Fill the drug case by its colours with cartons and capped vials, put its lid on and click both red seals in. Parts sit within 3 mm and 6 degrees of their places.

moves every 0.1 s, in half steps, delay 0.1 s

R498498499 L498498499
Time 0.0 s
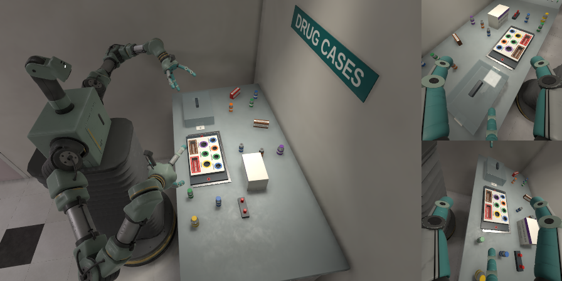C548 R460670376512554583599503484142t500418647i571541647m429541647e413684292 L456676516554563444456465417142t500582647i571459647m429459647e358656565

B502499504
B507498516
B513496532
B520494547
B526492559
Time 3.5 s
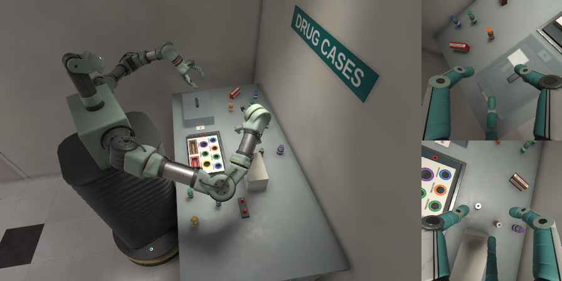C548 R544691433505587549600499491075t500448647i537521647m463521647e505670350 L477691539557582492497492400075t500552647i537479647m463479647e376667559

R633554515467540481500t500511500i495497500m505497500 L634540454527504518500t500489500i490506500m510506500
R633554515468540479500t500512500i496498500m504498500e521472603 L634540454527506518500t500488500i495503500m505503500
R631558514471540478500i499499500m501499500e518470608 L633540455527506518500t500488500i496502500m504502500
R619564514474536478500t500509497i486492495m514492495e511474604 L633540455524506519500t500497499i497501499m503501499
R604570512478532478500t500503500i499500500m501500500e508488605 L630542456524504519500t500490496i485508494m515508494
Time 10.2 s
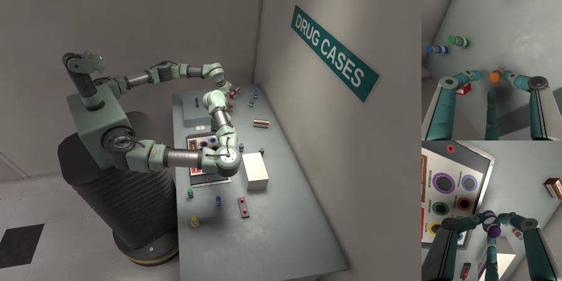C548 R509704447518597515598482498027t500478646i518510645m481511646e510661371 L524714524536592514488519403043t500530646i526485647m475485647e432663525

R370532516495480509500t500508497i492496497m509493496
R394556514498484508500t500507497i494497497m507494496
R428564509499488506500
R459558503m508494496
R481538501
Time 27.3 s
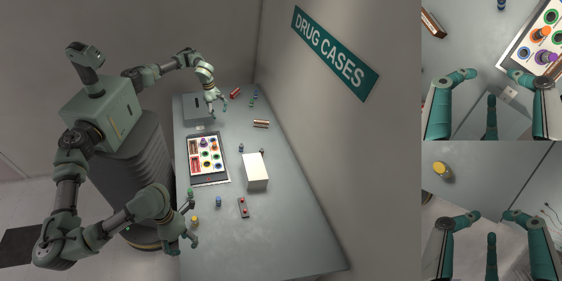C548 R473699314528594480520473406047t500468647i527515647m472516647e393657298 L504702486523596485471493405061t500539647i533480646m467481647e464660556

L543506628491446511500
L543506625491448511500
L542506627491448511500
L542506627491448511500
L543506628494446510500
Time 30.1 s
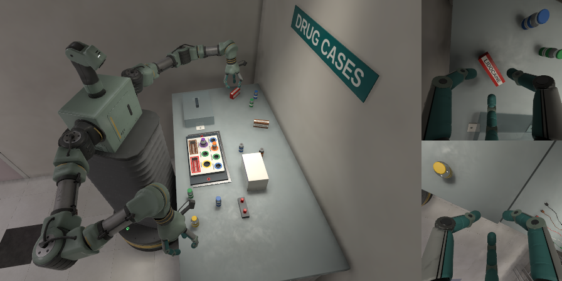C548 R473698314528594479520473406047t500468647i527515647m472516647e393657298 L532714566513599491578484440061t500539647i533480646m467481647e454661565

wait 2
L498514499
L498530499
L498548499
L498554499
L498552499
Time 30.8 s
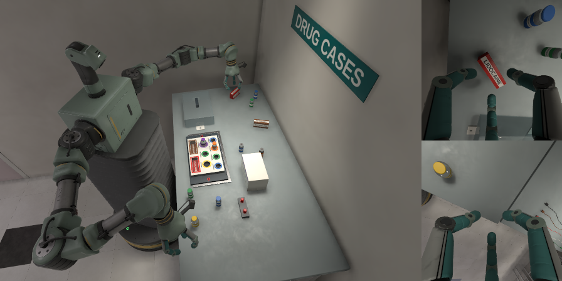C548 R473698314528594479520473406047t500468647i527515647m472516647e393657298 L532718566513599491578485440061t500539647i533480646m467481647e454662565

L498540499
L498524499
hold
L497502498
hold
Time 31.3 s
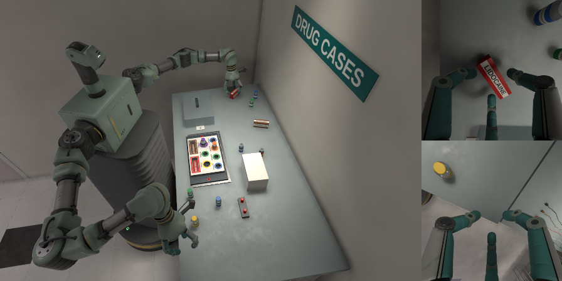C548 R473698314528594479520473406047t500468647i527515647m472516647e393657298 L532726566512599491578485440061t500539647i533480646m467481647e454665564

hold
hold
L497498501t500492500i493504500m508504500
Lt500488500i490506500m511506500
L498500499t500488500i490506500m511506500
Lt500498500i498501500m503502499
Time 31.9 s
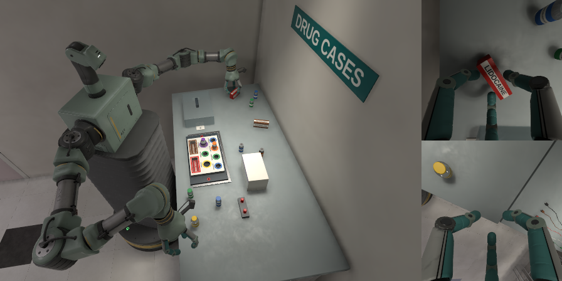C548 R473698314528594479520473406047t500468647i527515647m472516647e393657298 L532726566513599491578484440044t500530647i526484646m474485647e454665565

Lt500495498i494504498m507504497
Lt500492497i491506496m510506496
Lt500491497i490506496m510506496
Lt500491497i492506497m508506497
hold
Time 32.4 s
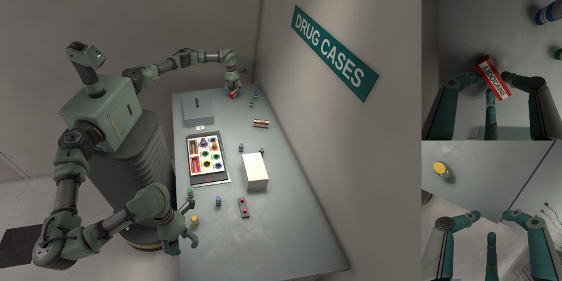C548 R473698314528594479520473406047t500468647i527515647m472516647e393657298 L533727565513599491578485440030t500527646i518487644m483487644e455665564

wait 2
L496492500
L497476498
L494452494
L487424474499496502500
L477406452498492503500
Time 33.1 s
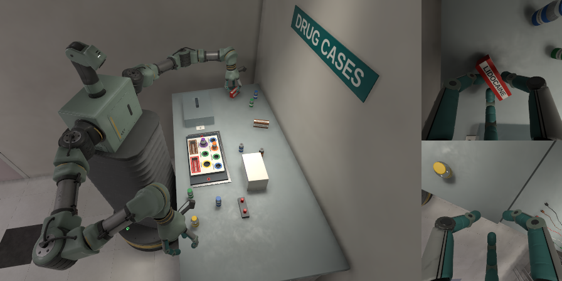C548 R473698314528594479520473406047t500468647i527515647m472516647e393657298 L532723565513599491578485440029t500527646i517488644m484488644e454665565

L464412419498488503500
L453430394497484505500
L447454374499482506500
L443468364498480508500
L441478359498478508500
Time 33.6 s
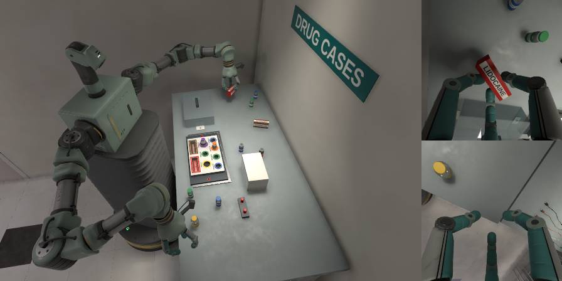C548 R473698314528594479520473406047t500468647i527515647m472516647e393657298 L526710548511599491584486447029t500527646i517488644m484488644e451660568

L441482359498478508500
L440484358498478508500
L440484358499478506500
L440484358499478506500
L439484360499478506500
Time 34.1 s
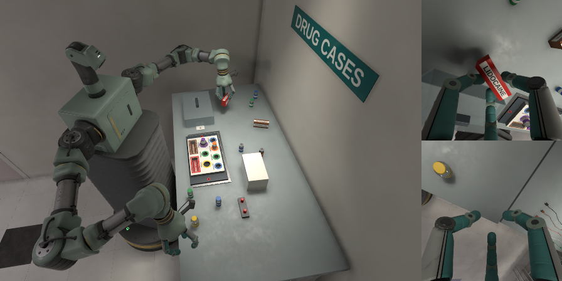C548 R473698314528594479520473406047t500468647i527515647m472516647e393657298 L516707524508599491590489458029t500527646i517488644m484488644e453661566

L439482360498478508500
L440482361498478508500e563524440
L441482359498478508500
L441484359500478507500
L441484359500478507500
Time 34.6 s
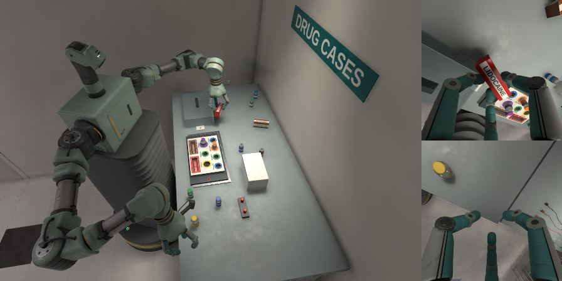C548 R473698314528594479520473406047t500468647i527515647m472516647e393657298 L504704495504600492596494473029t500527646i517488644m484488644e463664557

L441484359500478507500
L440482361500478507500
L439482360500478507500e572502385
L440482361499478506500e566494379
L440482361499478506500e562486371
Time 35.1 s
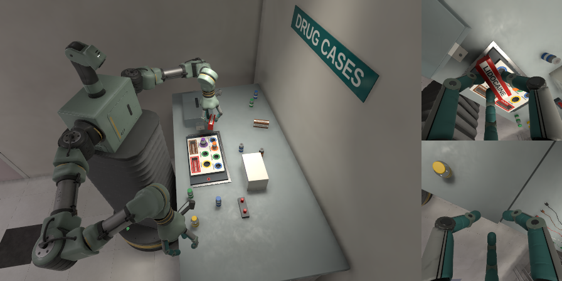C548 R473699314528594479520473406047t500468647i527515647m472516647e393657298 L493701468501600493599498488029t500527646i517488644m484488644e477667539

L440484361500478507500e555488363
L440484361500478507500e548486359
L440484361500478507500e539488351
L442490362501478505500e530494355
L443508364501480505500e519500361
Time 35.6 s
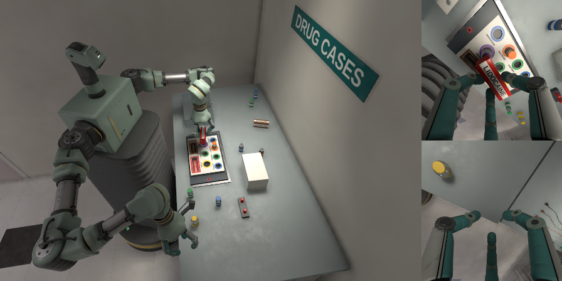C548 R473699314528594479520473406047t500468647i527515647m472516647e393657298 L483699441497600493600503502029t500527646i517488644m484488644e488664513

L447532374501480505500
L454562396500484504500
L465586426500488504500
L479586457499492502500
L489572480
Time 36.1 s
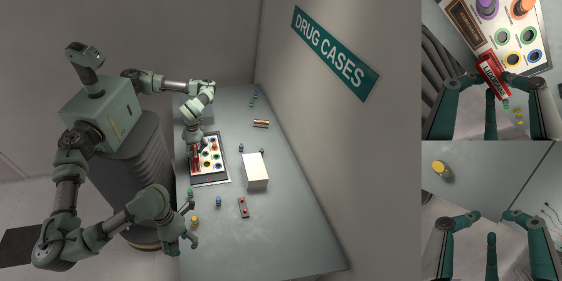C548 R473699313528594480520474406047t500468647i527515647m472516647e393657298 L474708419495600494599506513029t500527646i517488644m484488644e490668490

L494544494
L496522500
hold
hold
hold
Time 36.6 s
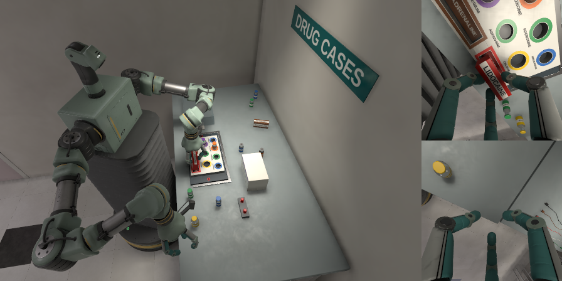C548 R473699314528594480520473406047t500468647i527515647m472516647e393657298 L473716417495600493599506515029t500527646i517488644m484488644e488675488

hold
hold
hold
L500498504
L499498506
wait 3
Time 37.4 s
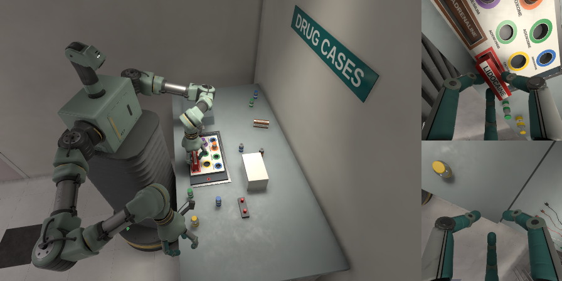C548 R473699314528594480520474406047t500468647i527515647m472516647e393657298 L473716418495600493599506515029t500527646i517488644m484488644e488675488

hold
L500500500501500498500
L501504498502500497500
L501506498
L500508500
L499506502
L500506504
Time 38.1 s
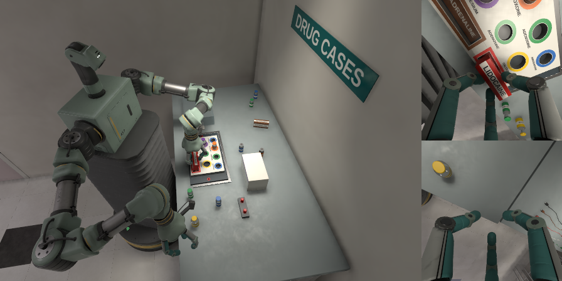C548 R473699314528594480520474406047t500468647i527515647m472516647e393657298 L474717417496600494599505515029t500527646i517488644m484488644e488675488

L501504505
L502502508
L502500508
hold
L500502504499500497500
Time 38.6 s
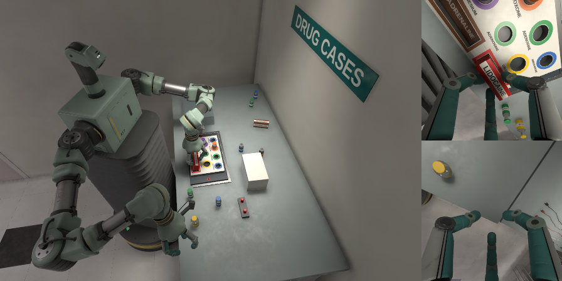C548 R473699314528594480520473406047t500468647i527515647m472516647e393657298 L474718418496600495599504515029t500527646i517488644m484488644e488676489

L498506503501500494500
L494510499504500489500
L490514497508500482500e505474473
L489516496510500478500e506464466
L489516496510500478500e506462466
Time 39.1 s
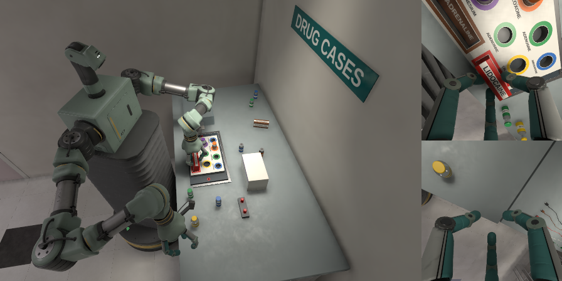C548 R473699314528594480520473406047t500468647i527515647m472516647e393657298 L474720418501600496599500515029t500527646i517487644m484488644e488675487

L489516498508500482500e502472469
L491516499506500485500e501480475
L495510501
hold
hold
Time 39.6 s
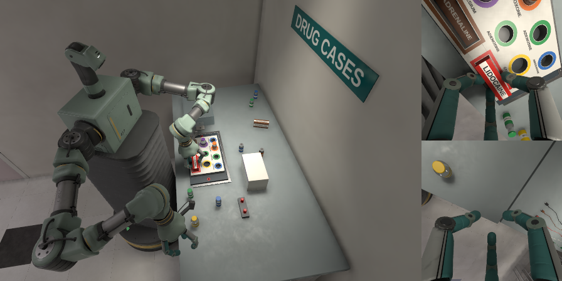C548 R473699313528594480520474406047t500468647i527515647m472516647e393657298 L473723417513599502598487514029t500527646i517487644m484487644e489669482

hold
hold
R497500524503498499500t500503499i497499499m503498499 Lt500493498i499504499m502505499
R497502549504496500500t500507498i492496498m508496498 L499496502t500500499i505500501m495500501e501490498
R495506588507494500500t500503499i497499499m503498499 Lt500507500i513496502m486496502
R494510617510492499500t500499501i501501501m499500501 Lt500509500i515494502m484494502
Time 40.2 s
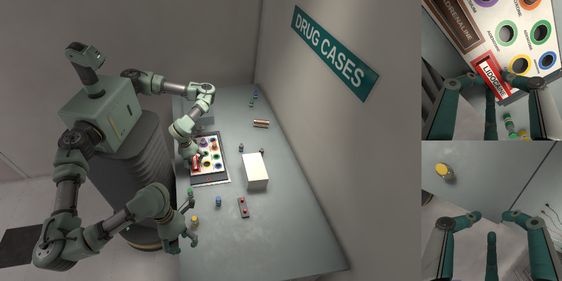C548 R473699316528594481521474406041t500472646i524514646m475514646e394658299 L473723417513599502598486514030t500528646i517487644m484487645e489669482

R492514639513490498500t500497501 Lt500509501i513494502m486494502
R491516653513488498500m498501501 L498494503t500504501i506497501m493497501
R488516658515488497500 L500480504m498499500e503478499
R489516661515488497500 L503460506500498500500
R489516661515488497500 L518432517500492500500
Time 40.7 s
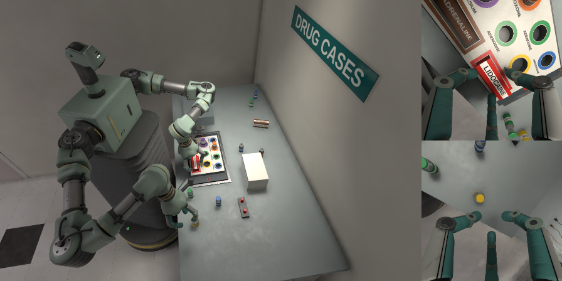C548 R472702341530595489526481405042t500470647i525515647m475514647e403660302 L473723417513599502598486514058t500537647i532481647m468482647e489667482

R490520659515488497500e592538549 L536412530498486499500
R491528650514488496500e587548553 L563416551497476498500
R491540634513490498500 L586434567497468498500
R492548597 L603458581495460497500
R494550561505496499500 L612478586495458497500
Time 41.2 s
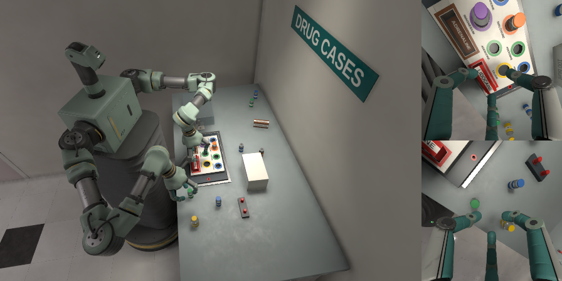C548 R471707370532595500533489406042t500470647i525515647m475514647e419668310 L481710423514599503596486524058t500537647i532482647m468482647e491657489

R494536529 L616490591495456497500
R497520512 L618494591495456497500
L617496592496456495500
L617496592494456494500
L617498592494456494500
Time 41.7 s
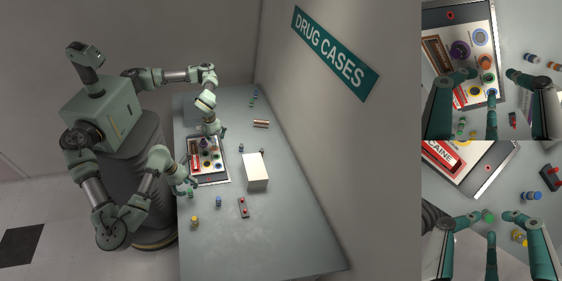C548 R470714377533594503535491407042t500470647i525515647m475514647e422673313 L503707440514599503585486551058t500537647i532482647m468482647e490655508

L617498592494454494500
L617498592493454496500
L617496592494456494500
L617496592494456494500
L618496591494456494500
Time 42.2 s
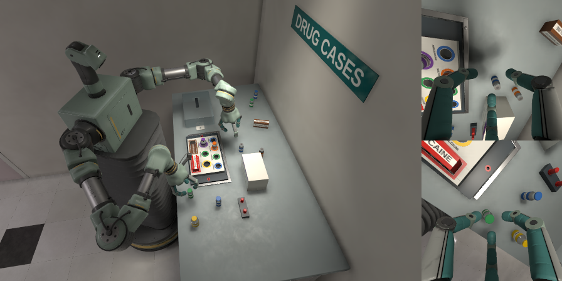C548 R470714377533594503535491407042t500470647i525515647m475514647e422673313 L525707457516599504566487574058t500537647i532482647m468482647e487656519

L618496591493456496500
L618496591493456496500
L617496592494456494500
L614498590494456494500
L606510583494460494500
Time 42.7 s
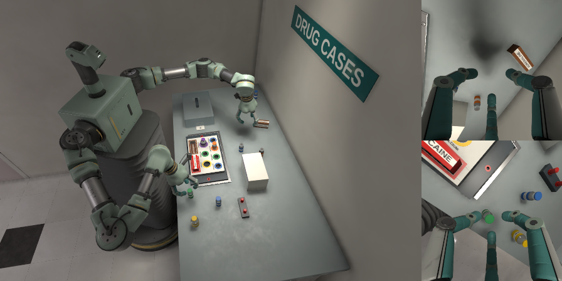C548 R470714377533594503535491407042t500470647i525515647m475514647e422673313 L549707474517598504542489590058t500537647i532482647m468482647e487656519

L592524573494464494500
L565538552496474495500
L536542530
L513532513
hold
